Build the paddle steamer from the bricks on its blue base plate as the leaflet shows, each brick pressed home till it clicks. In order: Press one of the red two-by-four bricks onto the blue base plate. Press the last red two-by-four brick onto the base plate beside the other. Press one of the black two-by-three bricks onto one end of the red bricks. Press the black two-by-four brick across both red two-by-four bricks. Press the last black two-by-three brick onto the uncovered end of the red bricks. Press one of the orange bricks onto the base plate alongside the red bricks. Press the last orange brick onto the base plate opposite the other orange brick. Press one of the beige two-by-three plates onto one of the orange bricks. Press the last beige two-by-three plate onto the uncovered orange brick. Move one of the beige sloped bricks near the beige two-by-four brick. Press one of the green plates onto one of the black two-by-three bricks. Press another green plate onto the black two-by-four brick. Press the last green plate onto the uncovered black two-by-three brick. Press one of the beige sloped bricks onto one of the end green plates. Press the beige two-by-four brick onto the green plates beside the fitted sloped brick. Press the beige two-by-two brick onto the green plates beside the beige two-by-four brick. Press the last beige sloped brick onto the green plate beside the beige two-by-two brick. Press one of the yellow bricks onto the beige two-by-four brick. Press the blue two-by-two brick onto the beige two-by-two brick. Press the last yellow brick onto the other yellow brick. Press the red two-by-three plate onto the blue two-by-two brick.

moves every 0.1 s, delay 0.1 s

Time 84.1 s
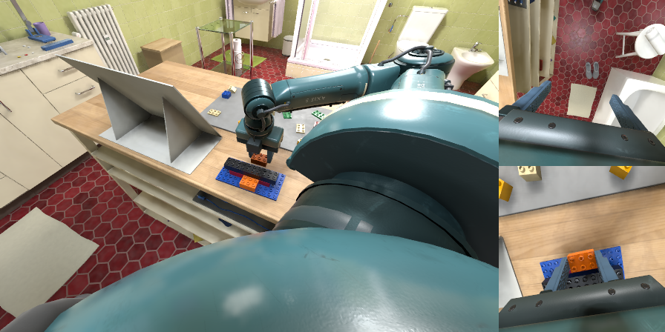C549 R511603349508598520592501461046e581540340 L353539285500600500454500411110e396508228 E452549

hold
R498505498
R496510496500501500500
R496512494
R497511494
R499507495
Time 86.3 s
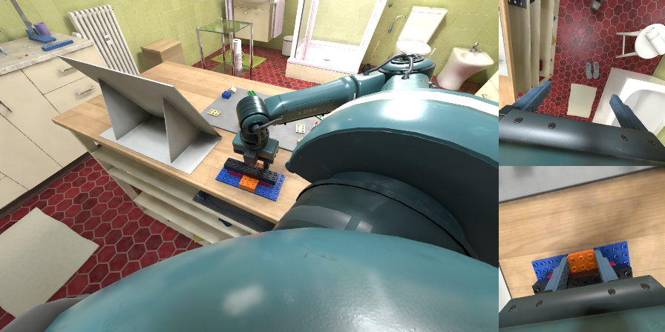C549 R509610346509598520591500460046e577544343 L353539285500600500454500411110e396508228 E452549

R500512498e499501501
Re500503500
hold
hold
hold
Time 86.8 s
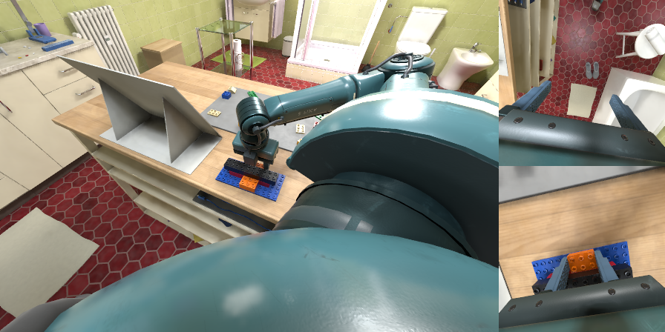C549 R509610346509597520591500459046e577544343 L353540285500600500454500411110e396508228 E452549

R500507500
R500503501498499501500
R499501501
R499500501499500500514
R499500501500500500500
hold
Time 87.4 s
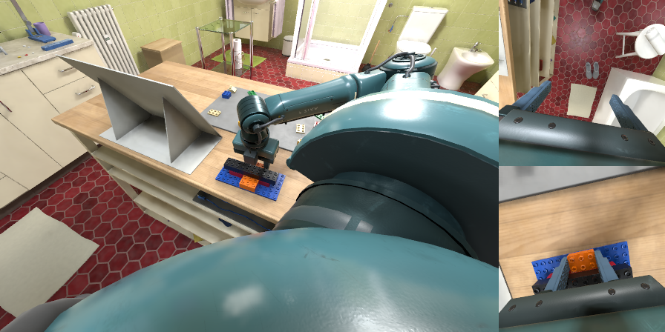C549 R509610346508598519592500460050e577543343 L353539285500600500454500411110e396508228 E452549

hold
R500499500
R500493500499500500500
R500485500499500500503
R502474502499503500500
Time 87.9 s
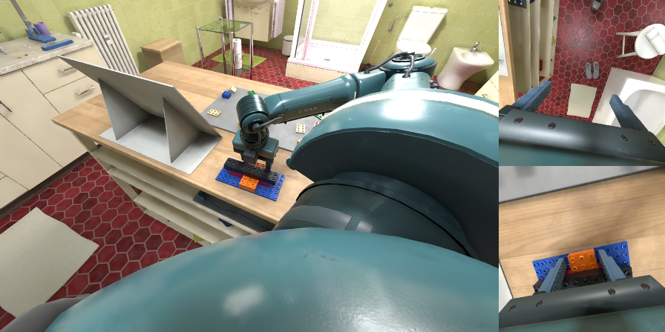C549 R509609346508598519592500460060e577543342 L353539285500600500454500411110e396508228 E452549

R505467506499506500500
R511472513498511500500
R517484520498515501500
R521492524498518501500
R522496524498518502500
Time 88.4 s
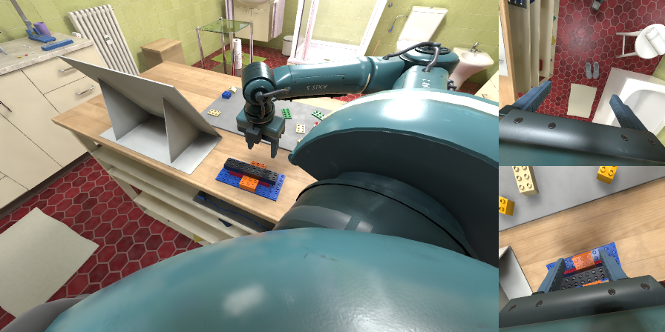C549 R513596351510598515585499447063e582539340 L353540285500600500454500411110e396508228 E452549

R521498523498518502500
R521500523499518501500
R520501523499517501500
R520501523499518502500
R520501522499518502500
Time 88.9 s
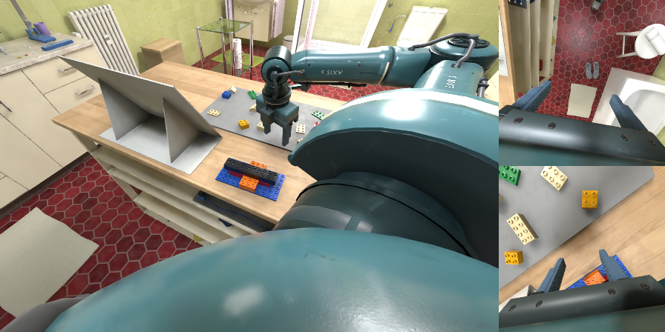C549 R524595363510599508563500423063e589534334 L353540285500600500454500411110e396508228 E452549

R519501521499517502500
R519500522499517502500e505500496
R520500522499518503500e505501495
R520500522499518503500
R520501522500518502500
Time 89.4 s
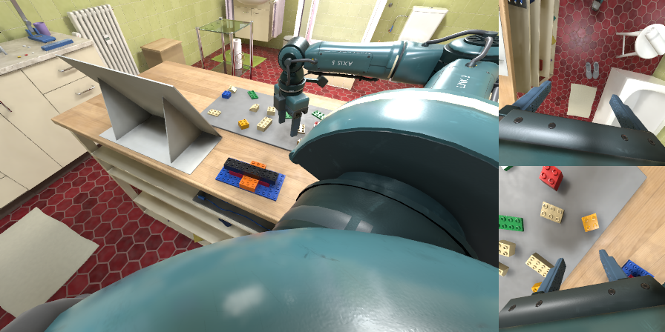C549 R534594374507600503535500406063e592533331 L353539285500600500454500411110e396508228 E452549

R520502523500518502500
R520503523500518503500
R520506523500517503500
R520509522501517502500
R517514520501516502500
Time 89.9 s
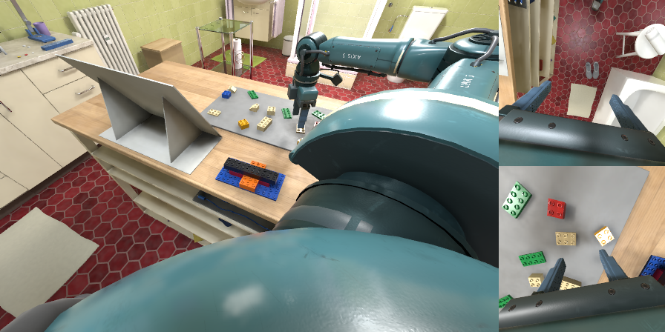C549 R545596386502600500503500400063e592532330 L353539285500600500454500411110e396508228 E452549

R514517516501515502500
R509516510501511502500
R504511505500507501500
R501506501500503500500
hold
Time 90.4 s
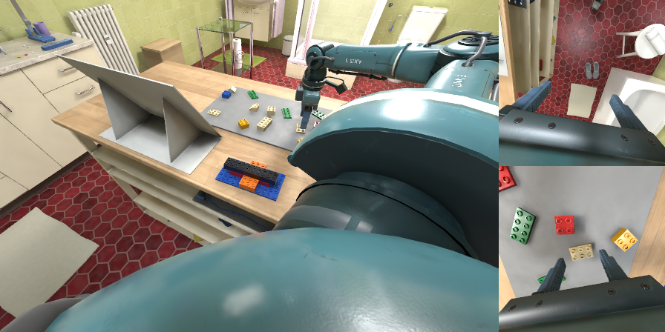C549 R551603393499600500480500402063e591533332 L353539285500600500454500411110e396508228 E452549

hold
hold
R500506501
R500512501500499500500
R500515500
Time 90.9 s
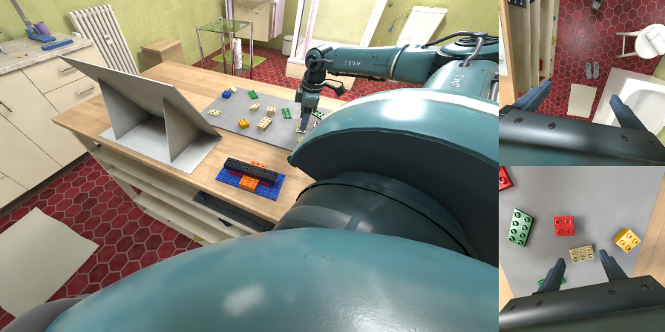C549 R551605393499600500480500402063e591533332 L353539285500600500454500411110e396508228 E452549

R500513500
R501511500
R501509500
R500506500
R499503500
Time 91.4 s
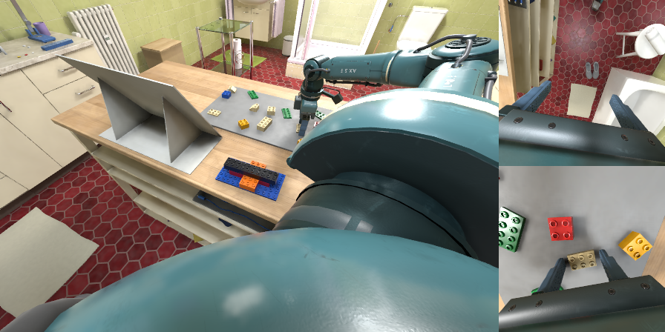C549 R551611393499600500480500402063e590534333 L353539285500600500454500411110e396508228 E452549

hold
hold
R500500500
R500499500
R500498500
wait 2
R500500500500500500460
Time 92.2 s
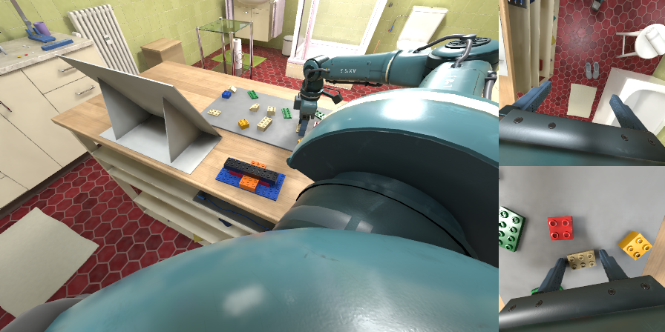C549 R551611393499600500480500402063e590534333 L353539285500600500454500411110e396508228 E452549

R500500500500500500460
R500500500500500500460
hold
R500500500500500500460
R500500500500500500460
R500500500500500500490
R500500500500500500490
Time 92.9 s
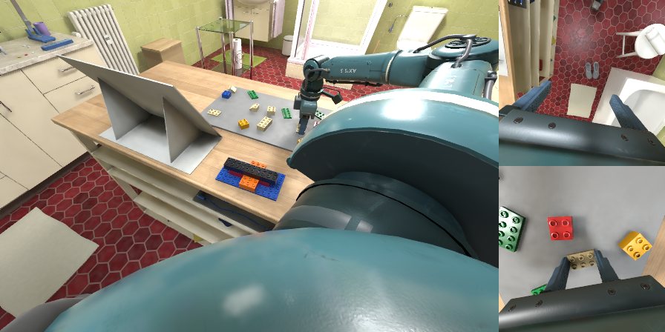C549 R551611393499600500480500402047e590534333 L353539285500600500454500411110e396508228 E452549

R500500500500500500490
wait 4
R500493500
R499484500500499500500
R497473498500495500500
R494468494500491500500
R488473487500486500500
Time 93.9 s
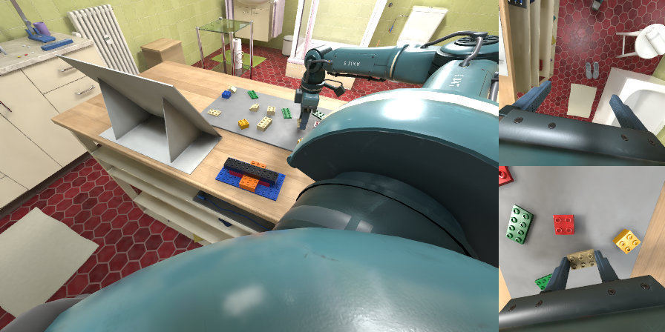C549 R550603393499600501485500401047e591533332 L353539285500600500454500411110e396508228 E452549

R483481481499483500500
R479488477499481500500
R478493476500481500500
R478496477500481500500e502503499
R480499477500481500500
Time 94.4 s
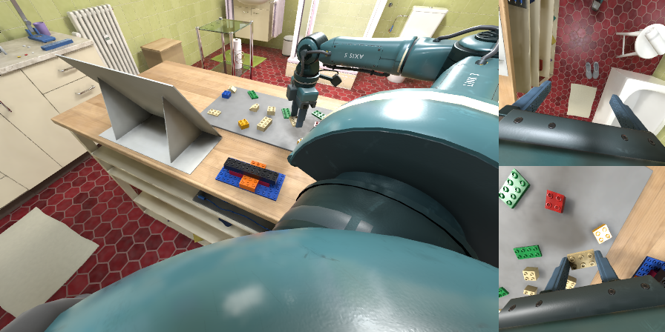C549 R541595382500600501517501401047e593531329 L353539285500600500454500411110e396508228 E452549

R479500478499481500500
R480500477499481500500
R480500477500481500500
R480500478500481501500
R479500478500481501500
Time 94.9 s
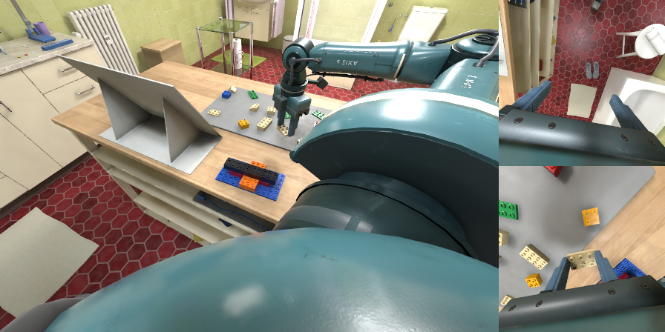C549 R530595370500600501550501413047e593532330 L353539285500600500454500411110e396508228 E452549

R479500477499481500500
R479500477499481500500
R479500477500481500500
R479502476500481500500
R479504476500481500500
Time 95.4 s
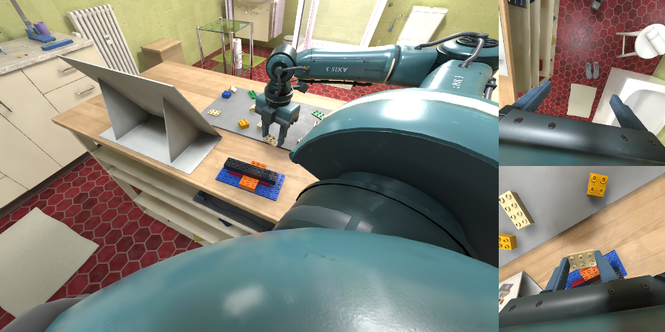C549 R519595358500600501576501436047e590534333 L353539285500600500454500411110e396508228 E452549

R479507477500482500500
R482509480500485500500
R488510486499489500500
R494509492499493500500
R497505497500496501500
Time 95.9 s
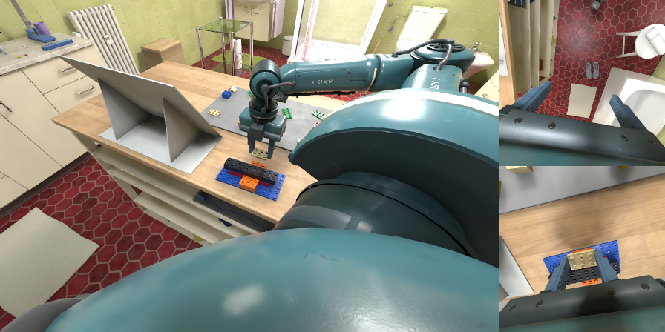C549 R510599349500600500591500458047e584537338 L353539285500600500454500411110e396508228 E452549

hold
hold
R499505498
R498510495
R498512493
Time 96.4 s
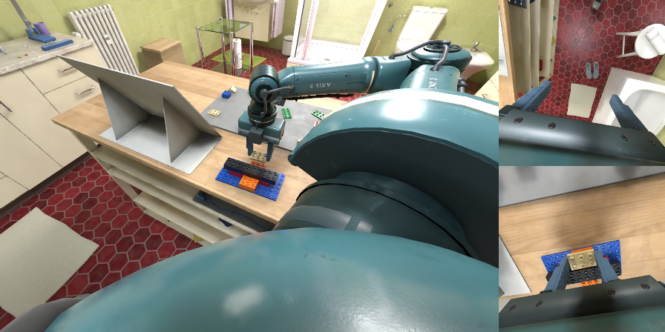C549 R510601348499600500592501460047e584538338 L353539285500600500454500411110e396508228 E452549

R498511494
R498508496
R499505498
R500502499
R500501499
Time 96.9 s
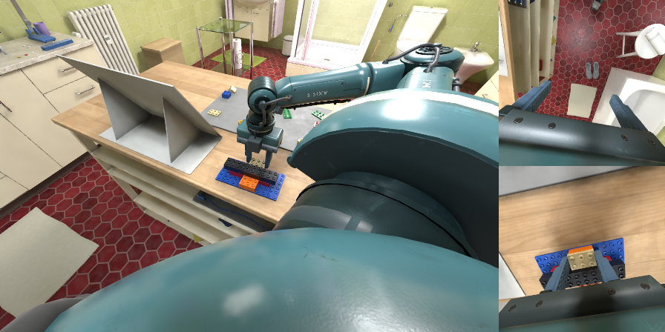C549 R509606345499600500592501460047e583539339 L353539285500600500454500411110e396508228 E452549

R499501499
R499502499
hold
R500501499
R500502498
R500503498
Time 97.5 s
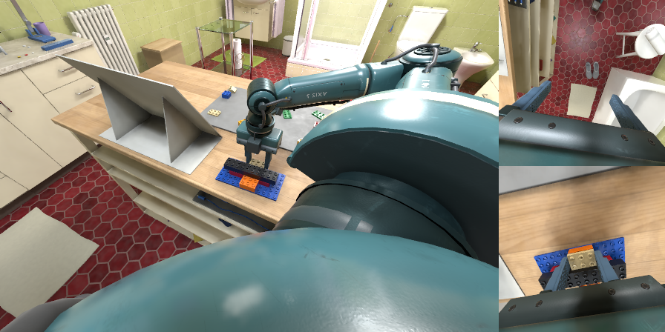C549 R508606345499600501592501460047e582539339 L353539285500600500454500411110e396508228 E452549

R500505498
R500507499499500499500
R500509499
R500511499
R500511498
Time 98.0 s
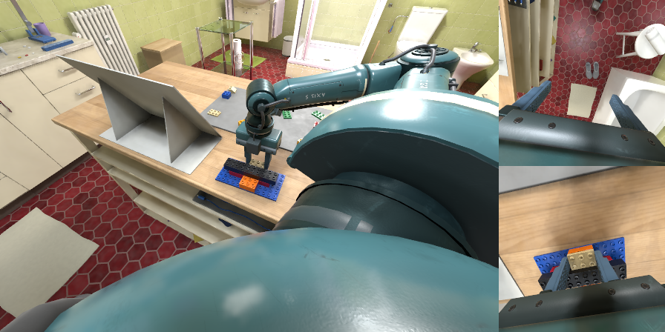C549 R508607345500600501592500460047e582540340 L353539285500600500454500411110e396508228 E452549

R500511498
hold
hold
R500506500
R500503501
R499501501
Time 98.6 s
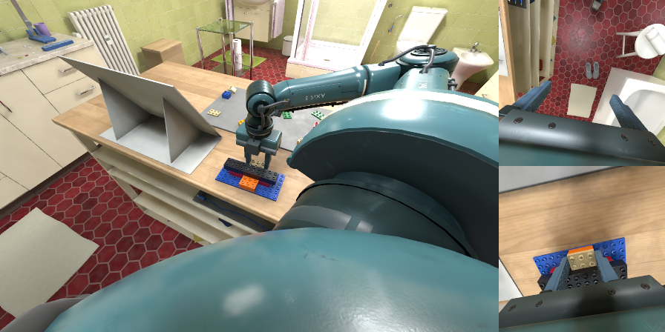C549 R508607345500600501592500460047e582540340 L353539285500600500454500411110e396508228 E452549

R499501501500500500514
hold
hold
hold
R500498500
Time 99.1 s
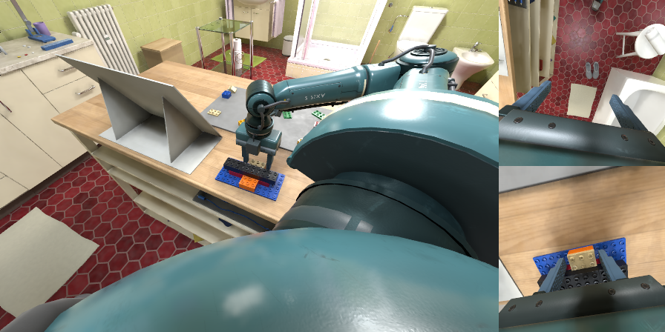C549 R508607345500600501592500460061e582540340 L353539285500600500454500411110e396508228 E452549

R500492500
R501484502499500499503
R502475512500500499500
R504471525502500499500
R506477540504500499500
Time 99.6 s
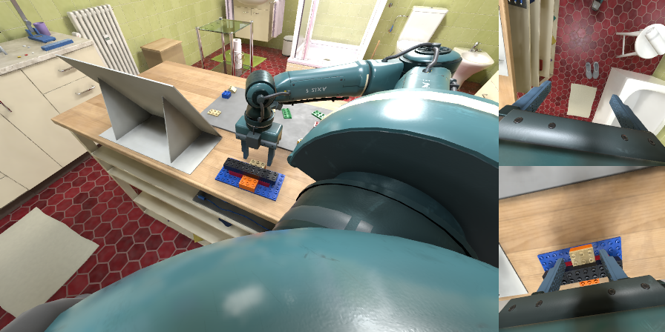C549 R509601347501600500592499460064e582539340 L353539285500600500454500411110e396508228 E452549

R507488551505501498500
R506496556506501497500
R504499558506501497500
R499500558507500498500
R493501557507500498500e477507514
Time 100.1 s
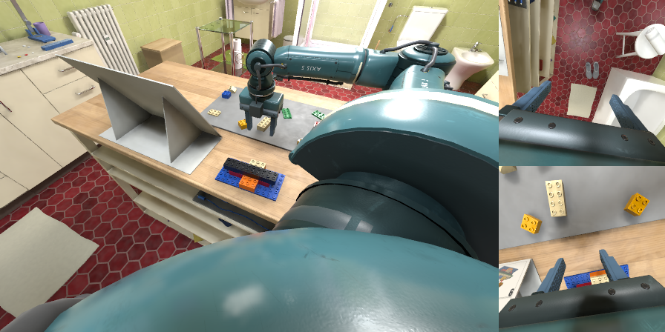C549 R512594372504600508591500459064e579540341 L353539285500600500454500411110e396508228 E452549

R484500554507501497500e468506517
R476499552507501497500e460510518
R468500547507500497500e453509518
R462501541507500497500e450507515
R455499536508501498500e444506513
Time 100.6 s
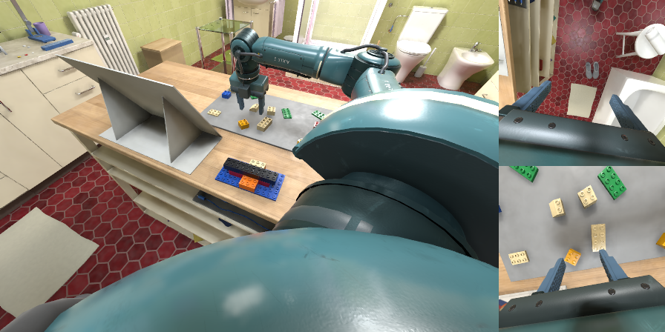C549 R503594400509598518591500458064e561544350 L353539285500600500454500411110e396508228 E452549

R452499531507501498500
R449501528507501498500
R449504525507500497500
R454512520507500498500
R461518515506500498500
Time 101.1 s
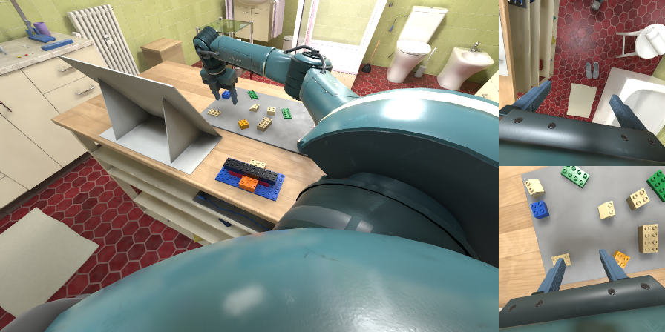C549 R479595416513595528590500456064e530546354 L353539285500600500454500411110e396508228 E452549

R475520510505500499500
R487516505
R496509502502500500500
hold
hold
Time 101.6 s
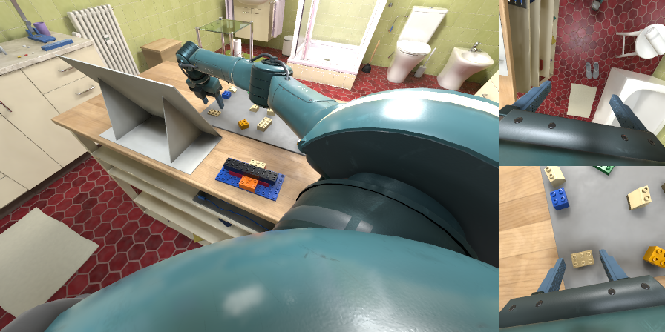C549 R468603421515593533590501456064e513548350 L353539285500600500454500411110e396508228 E452549

R500501500
R500501500
hold
R499501500
hold
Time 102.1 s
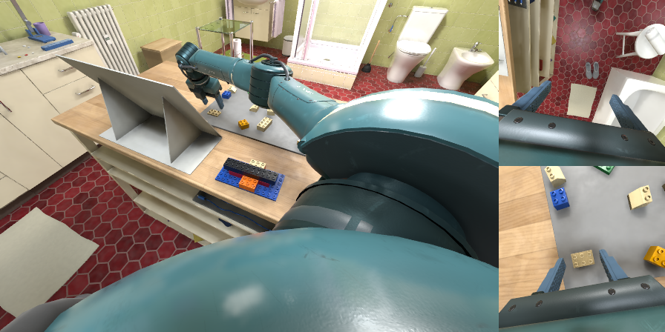C549 R468603421515593534590501456064e513548350 L353539285500600500454500411110e396508228 E452549

hold
hold
R500506501
R500513503499500499500
R500516502
R500513500
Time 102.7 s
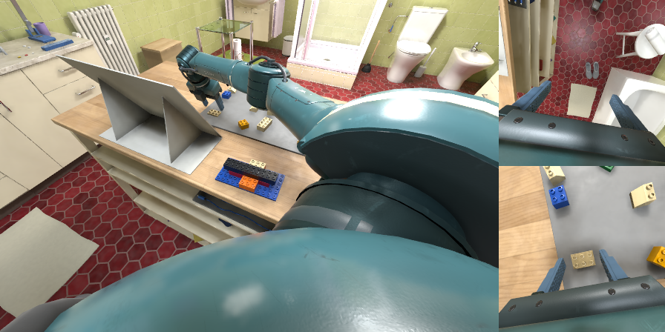C549 R467606421516593533590501456064e511549349 L353539285500600500454500411110e396508228 E452549

R500511500
R500509500
R500506500
R500503500
hold
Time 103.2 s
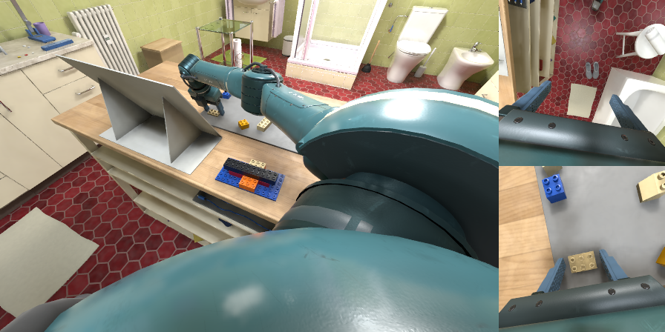C549 R467612421516593533590500456064e509551348 L353540285500600500454500411110e396508228 E452549

R500501500
hold
hold
R500500500
R500499500
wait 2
R500499500500500500460
R500499500500500500460
R500499500500500500460
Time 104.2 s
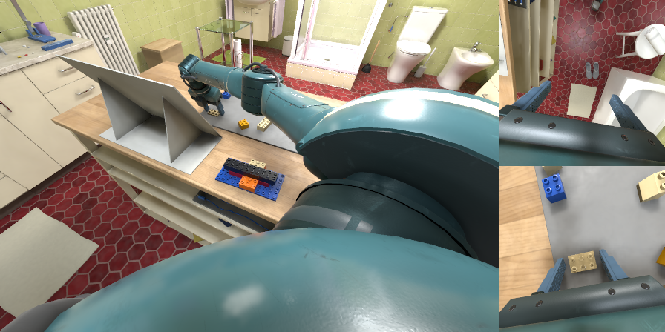C549 R467611421516593533590500456062e509551348 L353539285500600500454500411110e396508228 E452549

R500500501500500500460
R500500501500500500490
R500500500500500500490
R500500500500500500490
hold
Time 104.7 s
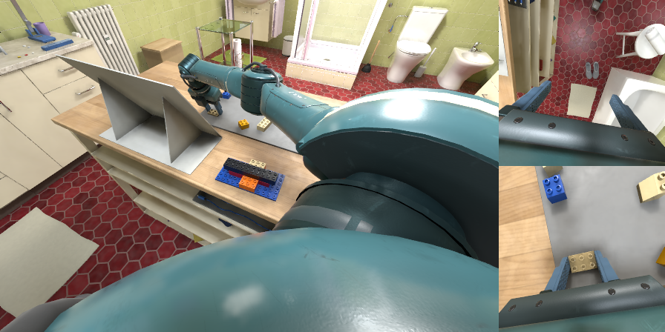C549 R467611421516593533590500456047e508551348 L353539285500600500454500411110e396508228 E452549

hold
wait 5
R500499499
hold
hold
hold
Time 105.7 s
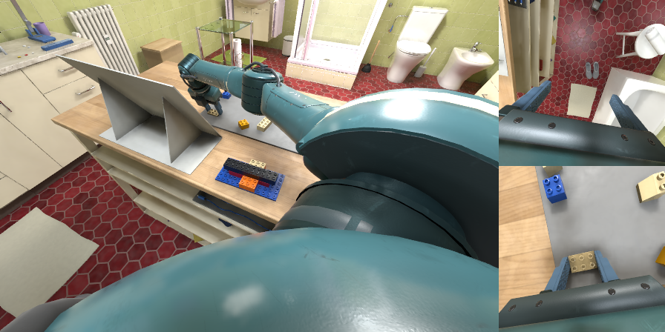C549 R467611421516593533590500456047e509551348 L353539285500600500454500411110e396508228 E452549

R500493501
R501484501
R502474500500496500500
R505469500500491500500
R512472502500486500500
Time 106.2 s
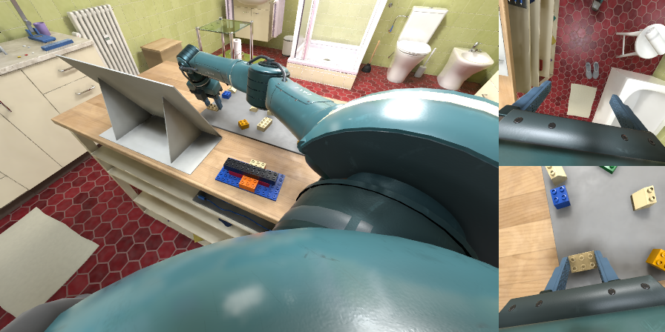C549 R468603421515593534591500460047e512549350 L353540285500600500454500411110e396508228 E452549

R519479503500482500500
R524486503499481500500
R526491502499481500500
R527495500499481500500
R527497497500481500500
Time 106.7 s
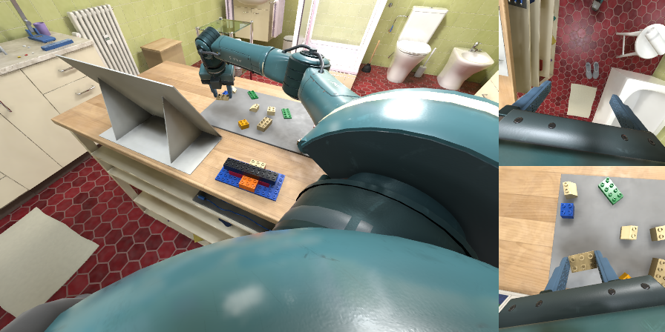C549 R479594423503593537600500491047e532546354 L353540285500600500454500411110e396508228 E452549

R527499495499481500500
R525500493499481500500
R524501490499481501500
R523501487500481501500
R522501485500481500500
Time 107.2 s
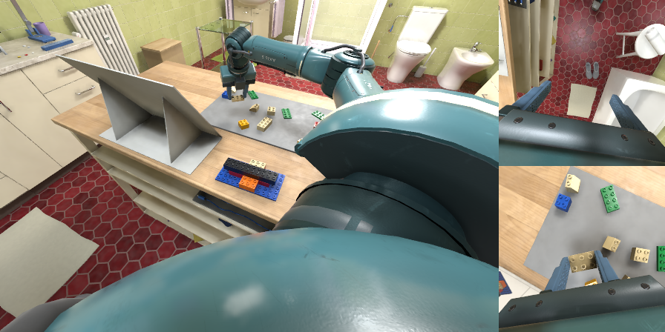C549 R493593419489593536597501526047e554545352 L353540285500600500454500411110e396508228 E452549

R520500484499481500500
R518500482499481500500
R516501480500480500500
R514501478500481500500
R512500477499481500500
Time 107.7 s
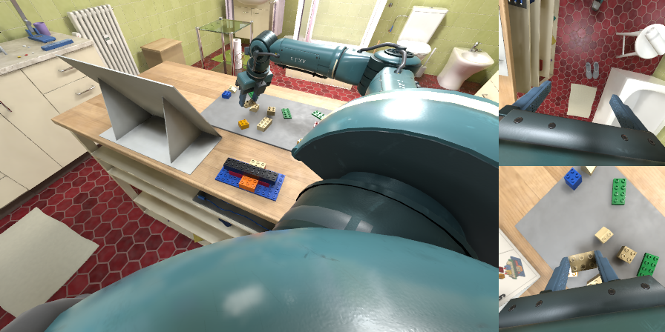C549 R502593409478592531581500558047e571542346 L353539285500600500454500411110e396508228 E452549

R510500476499481500500
R508500476499481500500
R506501475499481500500
R505500475500481501500
R504500474500481501500
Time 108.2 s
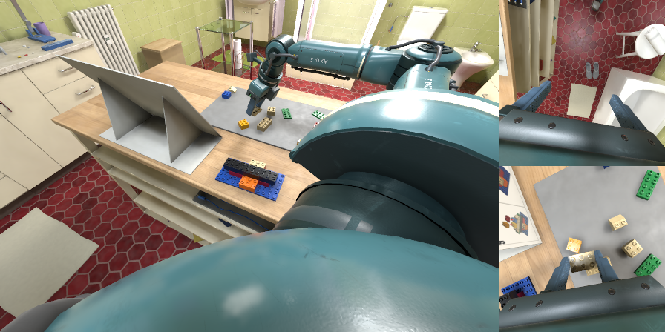C549 R506593397469593521557500582047e582539340 L353539285500600500454500411110e396508228 E452549

R503500474500481500500
R501500474499480500500
R501500474499480500500
R500500474500481500500
R500500474500481500500
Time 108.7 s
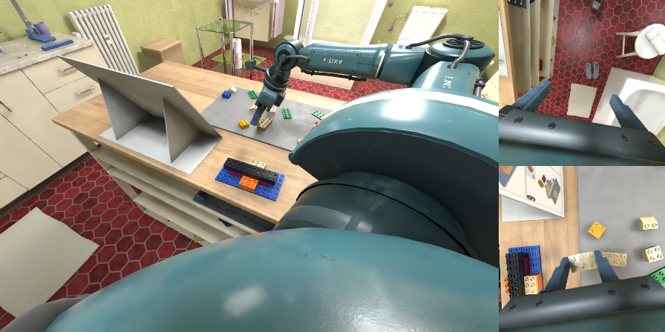C549 R507593383463592509524500597047e588535335 L353540285500600500454500411110e396508228 E452549

R499500474500481500500
R499500474499481500500
R498500474499481500500
R497500474500481500500
R497500474500481500500
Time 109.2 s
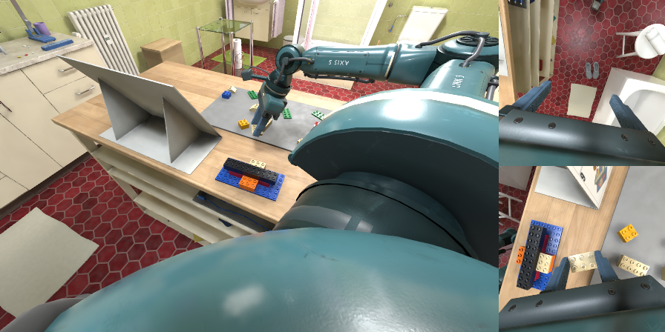C549 R506593369462592496489500599047e590534333 L353539285500600500454500411110e396508228 E452549

R497500474500481500500
R497500473500481500500
R497500473500481500500
R496500473499481500500
R496500473499481500500
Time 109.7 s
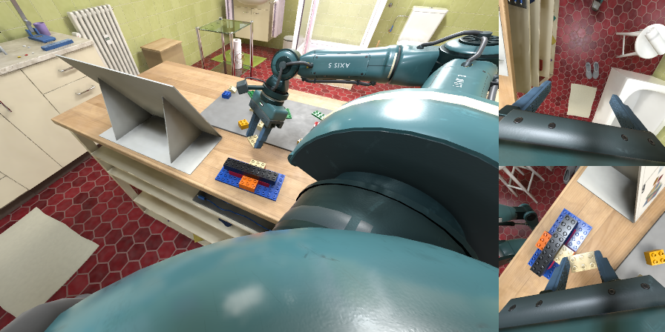C549 R505593355466593484456499590047e591533332 L353539285500600500454500411110e396508228 E452549

R496500472500480500500
R496500472500481500500
R496500471500481500500
R496501471500481500500
R496503471500480500500
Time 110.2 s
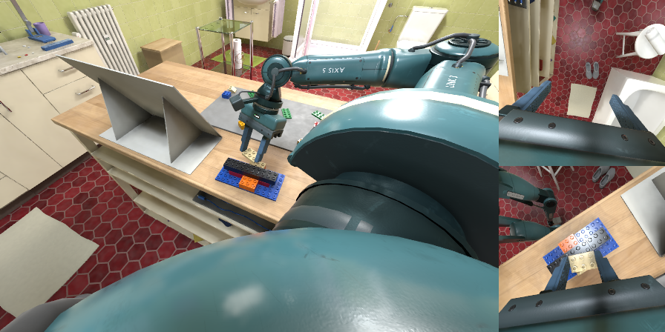C549 R503593340474593473428499569047e589534334 L353539285500600500454500411110e396508228 E452549

R496505471499481500500
R497509474499482500500
R497511478500484500500
R498512486500489500500
R500511494500494500500
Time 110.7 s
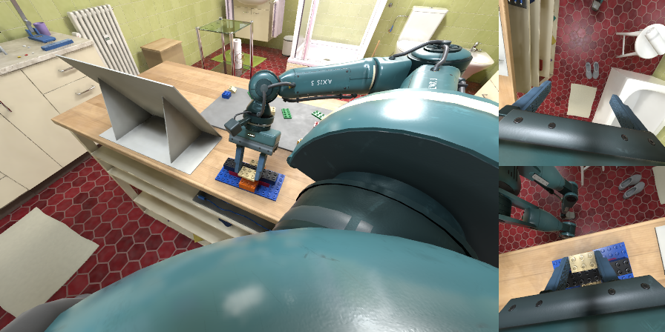C549 R501597327484593466409500543047e584538338 L353539285500600500454500411110e396508228 E452549

R500507498
R500503500
hold
hold
R499504501
R499508502
